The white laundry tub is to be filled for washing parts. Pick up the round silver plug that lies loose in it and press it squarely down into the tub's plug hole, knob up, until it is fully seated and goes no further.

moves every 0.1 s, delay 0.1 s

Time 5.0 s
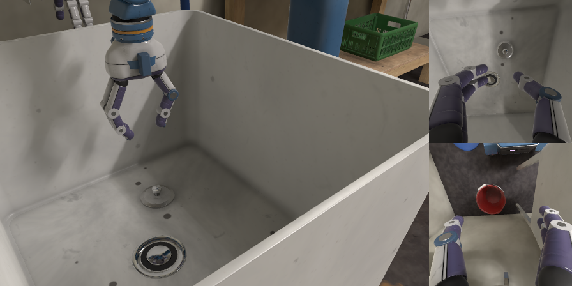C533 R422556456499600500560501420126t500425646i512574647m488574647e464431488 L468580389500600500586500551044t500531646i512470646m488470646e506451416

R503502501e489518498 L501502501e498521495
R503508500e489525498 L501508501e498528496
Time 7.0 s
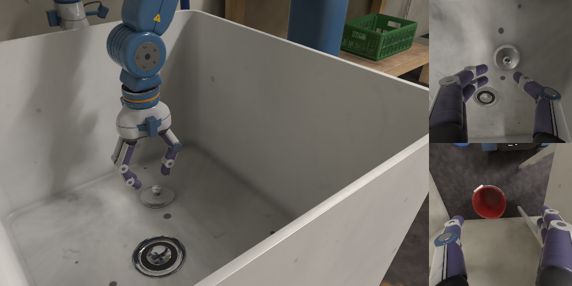C533 R422582456499600500560501420126t500425646i512574647m488574647e463457488 L470608391500600500586500551039t500528645i512472646m488472646e506477417

L505518511t500496500i500503500m500503500
L504521507t500488497i500510498m500510498
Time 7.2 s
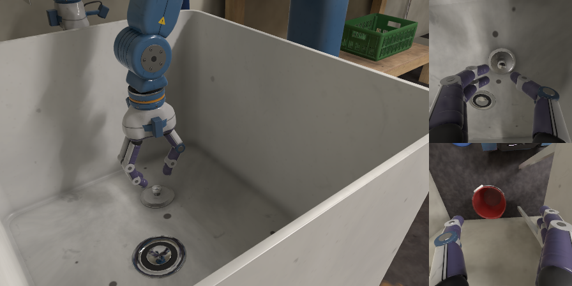C533 R422582456499600500560501420126t500425646i512574647m488574647e463457488 L471611393500600500586500551028t500522644i512476645m488476645e505480417

L503520504t500505502i500499501m500499501
L502514502
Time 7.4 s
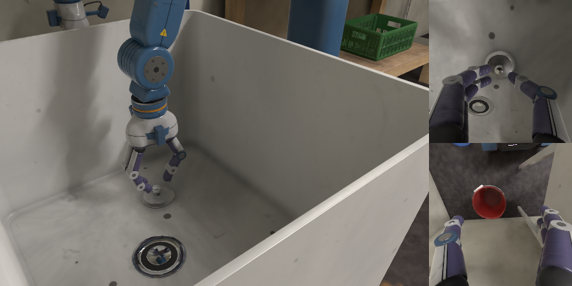C533 R422582456499600500560501420126t500425646i512574647m488574647e463457488 L471616394500600500586500551022t500519643i512479645m488479645e504484417

L502511502
hold
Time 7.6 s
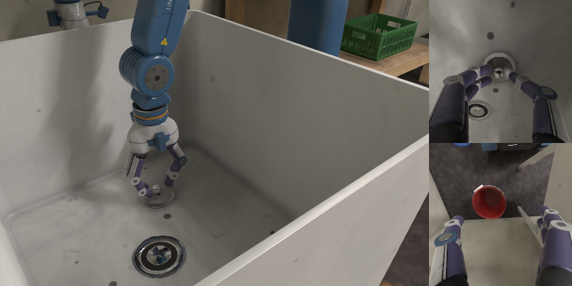C533 R422582456499600500560501420126t500425646i512574647m488574647e463457488 L471618394500600500586500551032t500525645i512476646m488476646e504486416

L501501501t500501500
L501499501
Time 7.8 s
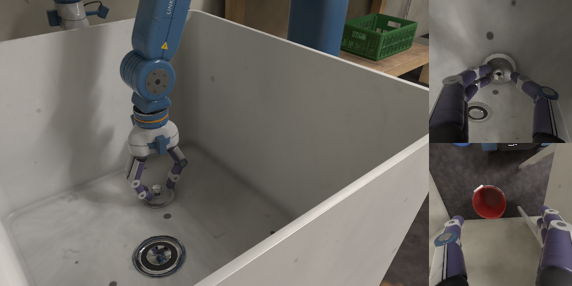C533 R422582456499600500560501420126t500425646i512574647m488574647e463457488 L471619394500600500586500551034t500526645i512475646m488475646e504486416

hold
Lt500495500i500504500m500504500
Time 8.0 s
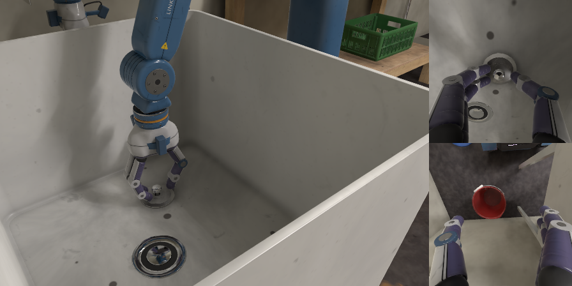C533 R422582456499600500560501420126t500425646i512574647m488574647e463457488 L471619394500600500586500551034t500526645i512475646m488475646e504486416

hold
Li500504500m500504500
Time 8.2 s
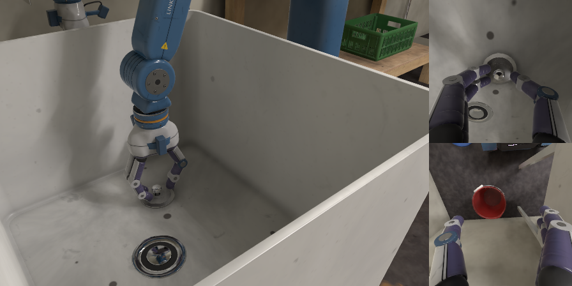C533 R422582456499600500560501420126t500425646i512574647m488574647e463457488 L471619394500600500586500551028t500523645i512478646m488478646e504486416

Lt500495500i500504500m500504500
Lt500495500i500504500m500504500
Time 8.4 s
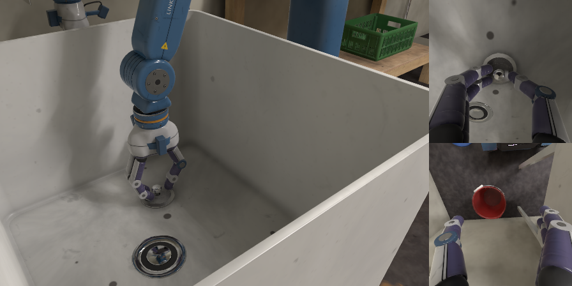C533 R422582456499600500560501420126t500425646i512574647m488574647e463457488 L471619394500600500586500551024t500521645i512479646m488479646e504486416

Lt500495500i500504500m500504500
Lt500495500i500504500m500504500
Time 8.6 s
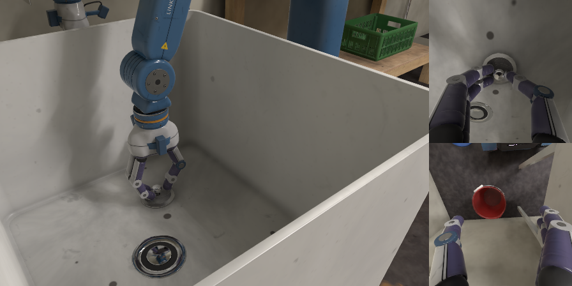C533 R422582456499600500560501420126t500425646i512574647m488574647e463457488 L471619394500600500586500551018t500517645i512482646m488482646e504486416

Lt500495500i500504500m500504500
Lt500495500i500501500m500504500
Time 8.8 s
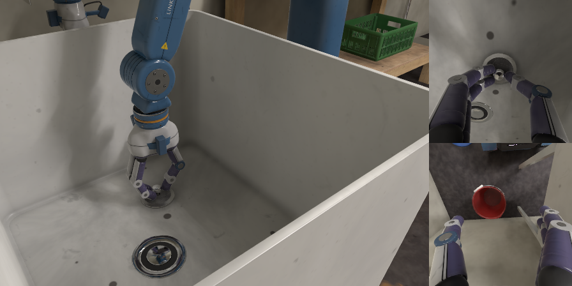C533 R422582456499600500560501420126t500425646i512574647m488574647e463457488 L471619394500600500586500551015t500516646i512483647m488484646e504486416

Lt500501500i500499500m500504500
Lm500505500
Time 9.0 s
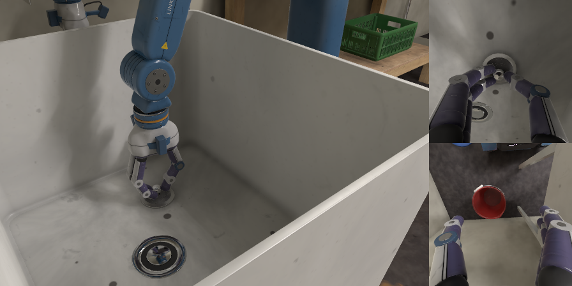C533 R422582456499600500560501420126t500425646i512574647m488574647e463457488 L471619394500600500586500551014t500515646i512482647m488486647e504486416

Lt500495498i500504499m500502499
Lt500487495i500509497m500506497
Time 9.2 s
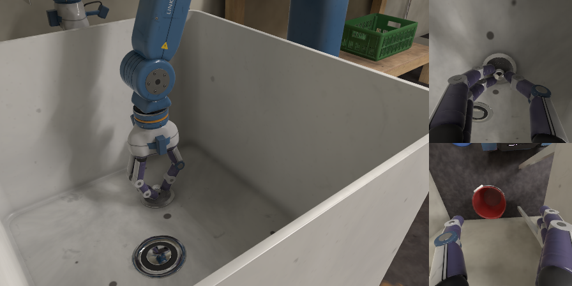C533 R422582456499600500560501420126t500425646i512574647m488574647e463457488 L471619394500600500586500551014t500516646i512482647m488487647e504486416

Lt500486495i500509497
L501498501t500486494i500511496m500507497
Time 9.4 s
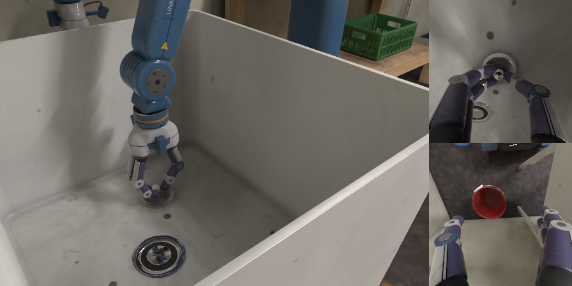C533 R422582456499600500560501420126t500425646i512574647m488574647e463457488 L471619394500600500586500551010t500513645i512483647m488488646e504486416

L501492499i500512496m500507497
L502485496t500487494
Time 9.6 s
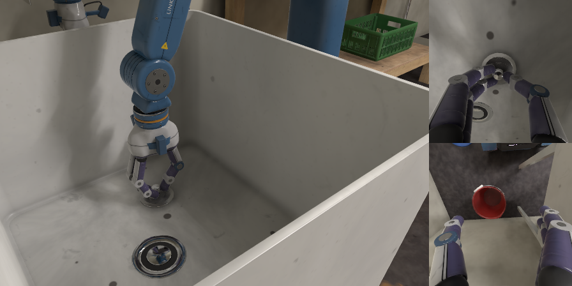C533 R422582456499600500560501420126t500425646i512574647m488574647e463457488 L471618394500600500586500551010t500512645i512483647m488488646e504486416

L503479487t500487494i500513495m500508497
L504478477
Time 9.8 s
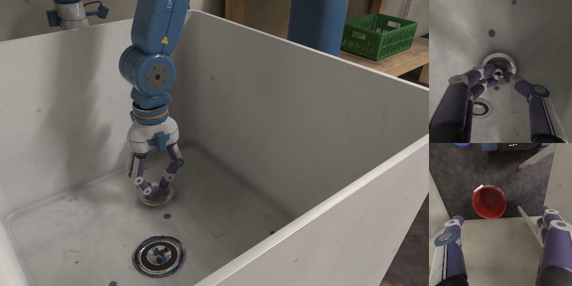C533 R422582456499600500560501420126t500425646i512574647m488574647e463457488 L471614391500600500586500551009t500512645i512483647m488488645e505483415

L506480465t500486494i500514495
L507484456
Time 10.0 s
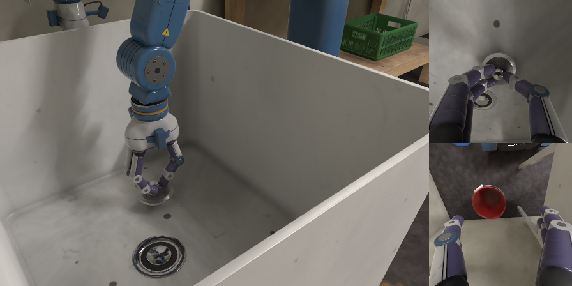C533 R422582456499600500560501420126t500425646i512574647m488574647e463457488 L472610384500600500586500551009t500512645i512483647m488488645e509480411

L508488451m500508497
L509493453t500485493i500515494m500509496
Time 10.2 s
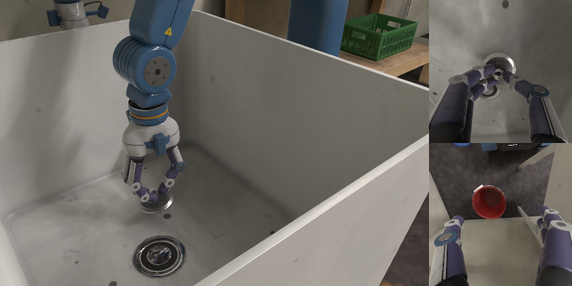C533 R422582456499600500560501420126t500425646i512574647m488574647e463457488 L474608374500600501586500551009t500512645i512483647m488488645e513481406

L508497458t500484492i500516494m500510496
L507500466499500499500t500483492i500517493m500511496
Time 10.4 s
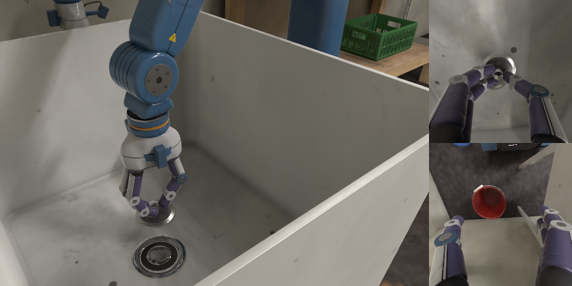C533 R422582456499600500560501420126t500425646i512574647m488574647e463457488 L475607365500600501586500551009t500512645i512483647m488489645e516484401

L506503476
L504505485m500510496
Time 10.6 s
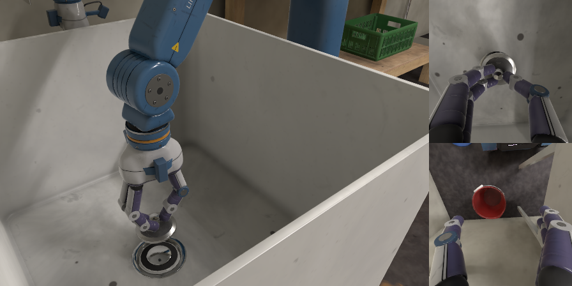C533 R422582456499600500560501420126t500425646i512574647m488574647e463457488 L476608359501600501586499551009t500512645i512483646m488489645e518488399

L503503493
hold
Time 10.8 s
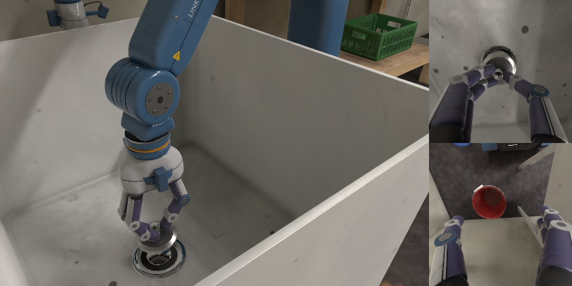C533 R422582456499600500560501420126t500425646i512574647m488574647e463457488 L476609357501600501586499551009t500512645i512483646m488489645e518490398

hold
hold
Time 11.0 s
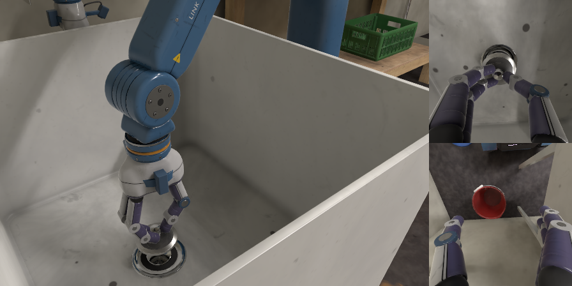C533 R422582456499600500560501420126t500425646i512574647m488574647e463457488 L476609357501600500586499551009t500512645i512483646m488489645e518490398

hold
hold
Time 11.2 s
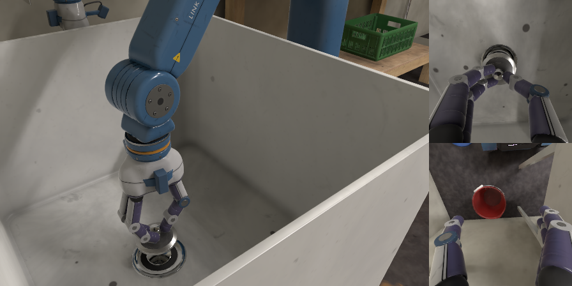C533 R422582456499600500560501420126t500425646i512574647m488574647e463457488 L476609357501600500586499551009t500512645i512483646m488489645e518490398

L503506501
L504514501
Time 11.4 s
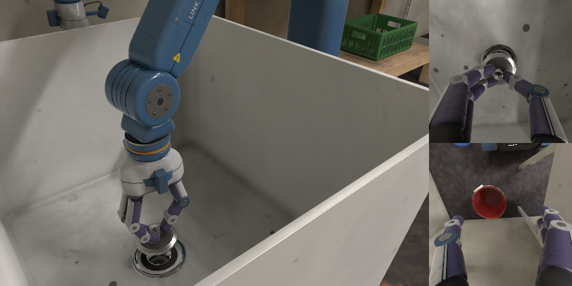C533 R422582456499600500560501420126t500425646i512574647m488574647e463457488 L476610357501600500586499551009t500512645i512483646m488489645e518491398

L505518502
L504516502
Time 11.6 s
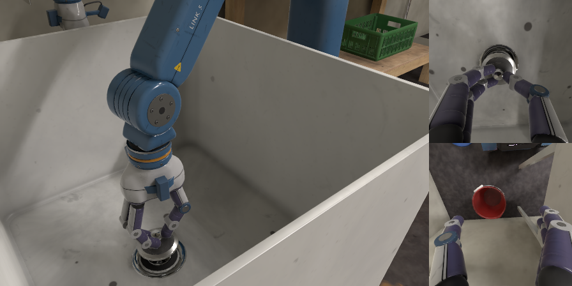C533 R422582456499600500560501420126t500425646i512574647m488574647e463457488 L477614357501600500586499551009t500512645i512483646m488489645e518494398

L503513502
L502509502
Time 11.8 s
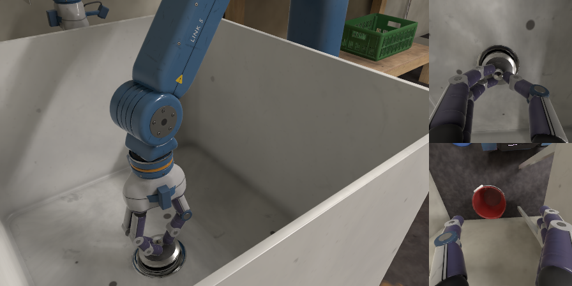C533 R422582456499600500560501420126t500425646i512574647m488574647e463457488 L477617357501600500586499551009t500512645i512483646m488489645e517498398

L504507503
L505505503
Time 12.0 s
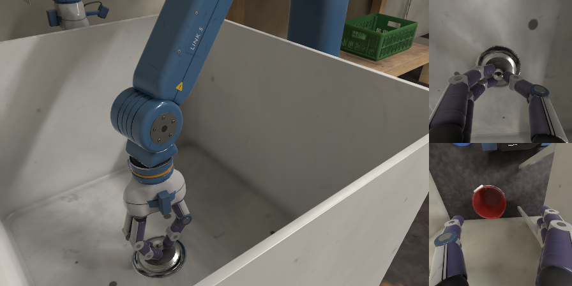C533 R422582456499600500560501420126t500425646i512574647m488574647e463457488 L477619357501600500586499551009t500512645i512483646m488489645e517499398

L506506504
L507507504500500500500
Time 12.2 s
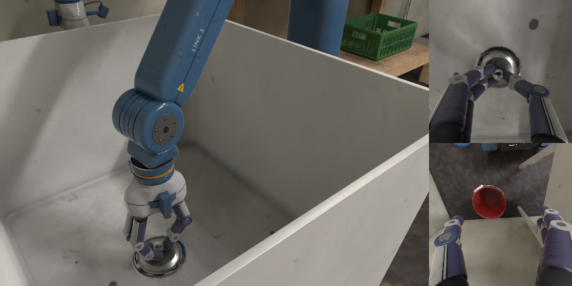C533 R422582456499600500560501420126t500425646i512574647m488574647e463457488 L477619357500600500586500551008t500512645i512483646m488489645e517499398

L507507504
L507507504
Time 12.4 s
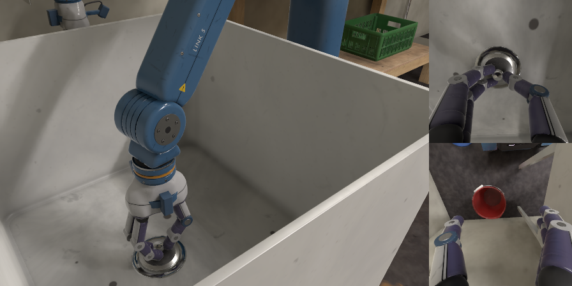C533 R422582456499600500560501420126t500425646i512574647m488574647e463457488 L477620357499600499586501551008t500511644i512483646m488489645e517499398

Lt500485493i500519493
hold
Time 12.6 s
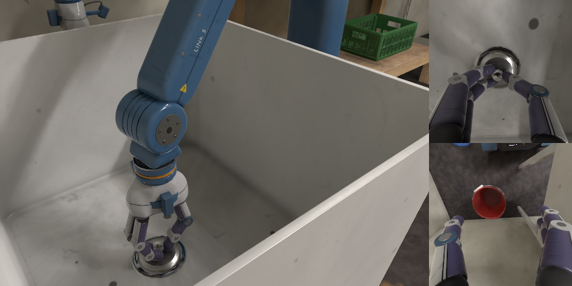C533 R422582456499600500560501420126t500425646i512574647m488574647e463457488 L477620357499600499586501551008t500510644i512482646m488488645e518499398

hold
L503501502t500489495i500513495m500508497
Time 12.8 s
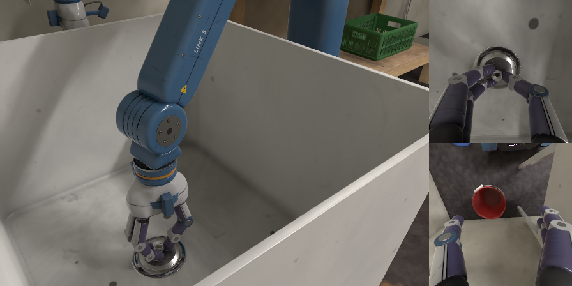C533 R422582456499600500560501420126t500425646i512574647m488574647e463457488 L477620357499600499586501551008t500510644i512482646m488488645e518499398

L502498501t500496499i500505499m500503499
L501496500t500501500i500499500m500499500
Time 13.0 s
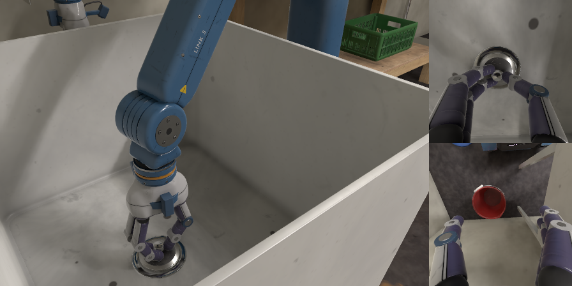C533 R422582456499600500560501420126t500425646i512574647m488574647e463457488 L477620357500600500586500551009t500511644i512482646m488488645e517499398

Lt500503500i500497500m500497500
L502496501t500504499i500495499m500495500
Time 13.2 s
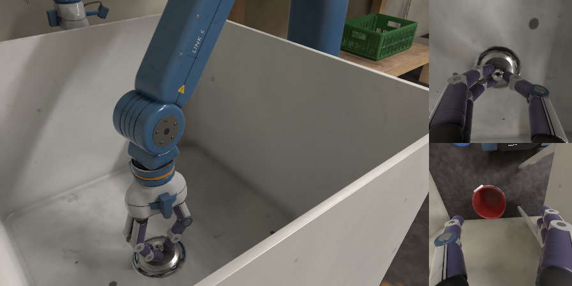C533 R422582456499600500560501420126t500425646i512574647m488574647e463457488 L477619357500600500586500551012t500513645i512480647m488487645e517499398

L503496502t500520500i500483500m500481501
Lt500527501i500476500m500476501
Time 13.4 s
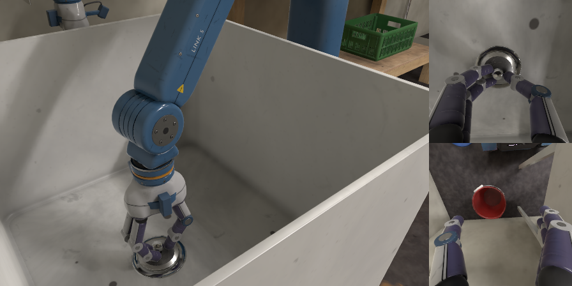C533 R422582456499600500560501420126t500425646i512574647m488574647e463457488 L477619357500600500586500551021t500517644i512476646m488482646e517499398

L503496502t500522501i500485500
Li500494500
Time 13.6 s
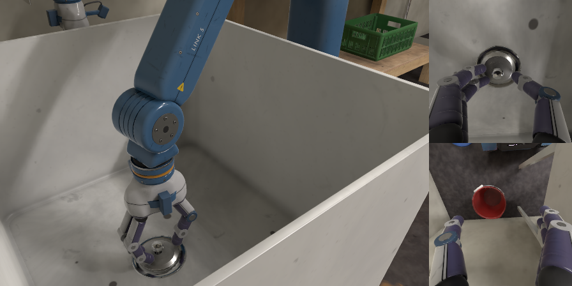C533 R422582456499600500560501420126t500425646i512574647m488574647e463457488 L477619357500600500586500551055t500536645i512461647m488467646e517499398

L502495501t500503500i500501500
L502489501
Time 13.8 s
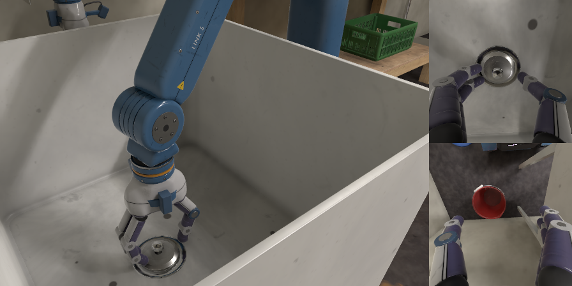C533 R422582456499600500560501420126t500425646i512574647m488574647e463457488 L477618357500600500586500551060t500539645i512461647m488463646e517498398

L502482501
L503473502
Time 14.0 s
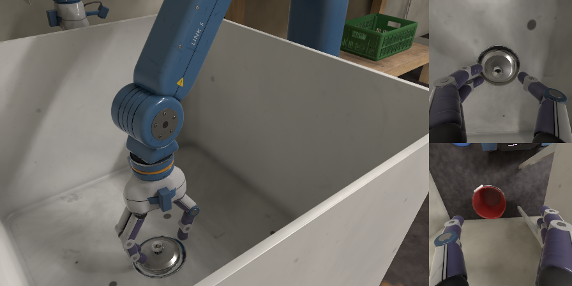C533 R422582456499600500560501420126t500425646i512574647m488574647e463457488 L477615357500600500586500551060t500539645i512462647m488462646e518495398

L504467503
L505458504
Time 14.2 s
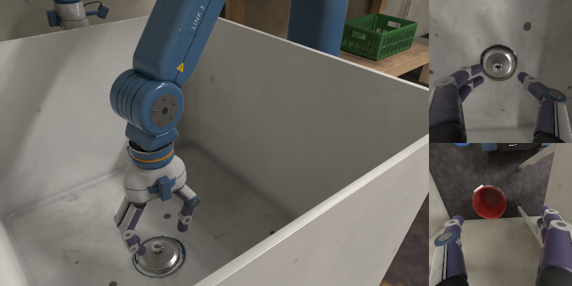C533 R422582456499600500560501420126t500425646i512574647m488574647e463457488 L477609357500600500586500551060t500539645i512462647m488462646e518488398

L507453506
L508449507
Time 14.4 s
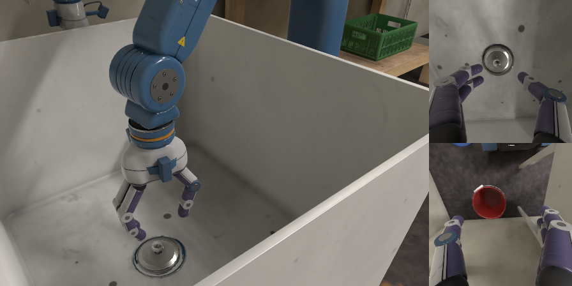C533 R422582456499600501560501420126t500425646i512574647m488574647e463457488 L478600358500600500586500551060t500539645i512462647m488462646e520479398

L510448509
L512448511
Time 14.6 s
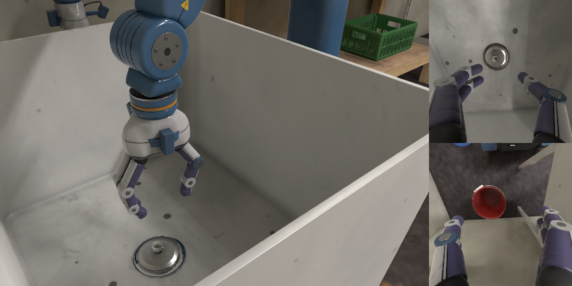C533 R422582456499600501560501420126t500425646i512574647m488574647e463457488 L479589360500600500586501551060t500539645i512462647m488462646e523469400

L514449513
L516450514
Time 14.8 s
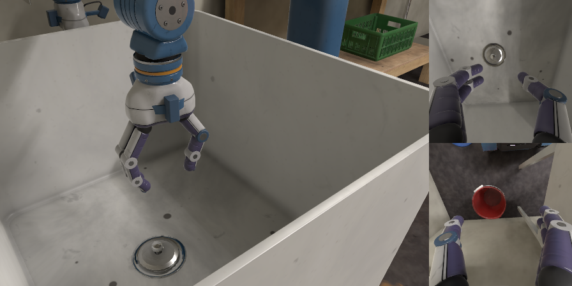C533 R422582456499600501560501420126t500425646i512574647m488574647e463457488 L482579363499600500586501551060t500539645i512462647m488462646e527460402

L517451515
L517455515
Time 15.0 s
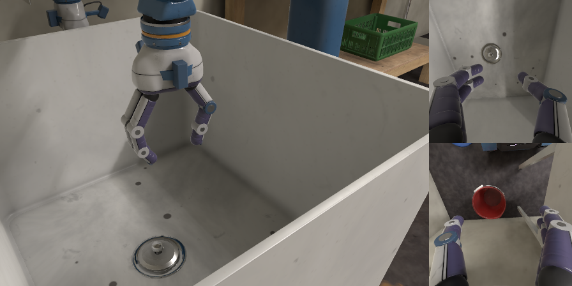C533 R422582456499600501560501420126t500425646i512574647m488574647e463457488 L485569366499600500586501551060t500539645i512462647m488462646e532451404

L516459515
L515466513
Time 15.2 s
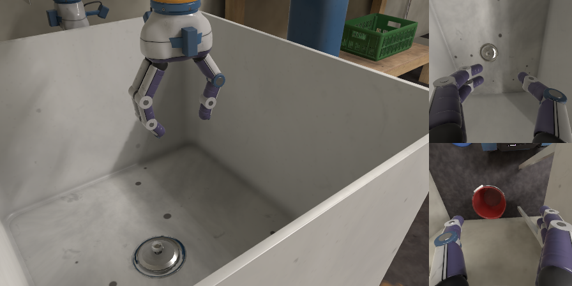C533 R422582456499600501560501420126t500425646i512574647m488574647e463457488 L488561369499600500586501551060t500539645i512462647m488462646e537444407

L512474511
L508484506
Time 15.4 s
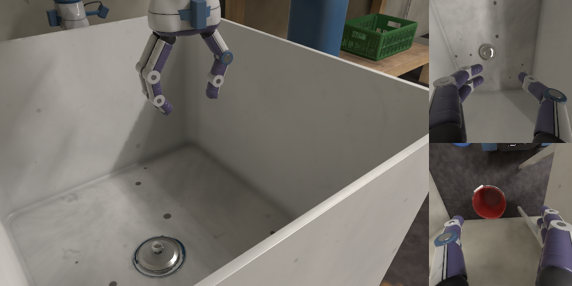C533 R422582456499600500560501420126t500425646i512574647m488574647e463457488 L490555371499600500586501551060t500539645i512462647m488462646e541440409

hold
hold
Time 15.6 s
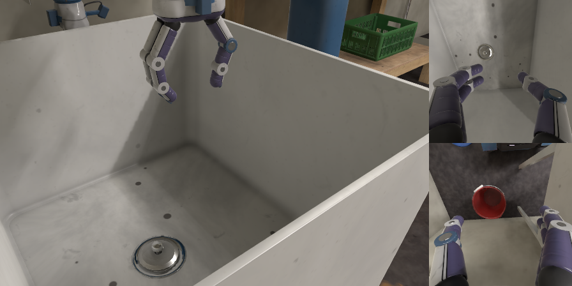C533 R422582456499600500560501420126t500425646i512574647m488574647e463457488 L490554372500600500586500551060t500539645i512462647m488462646e542439410

L502500501
hold
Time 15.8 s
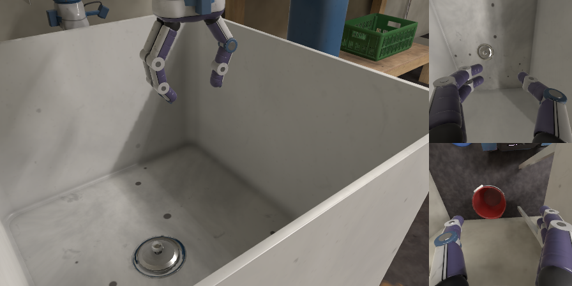C533 R422582456499600500560501420126t500425646i512574647m488574647e463457488 L490554371500600500586500551060t500539645i512462647m488462646e542439410

hold
L502499500
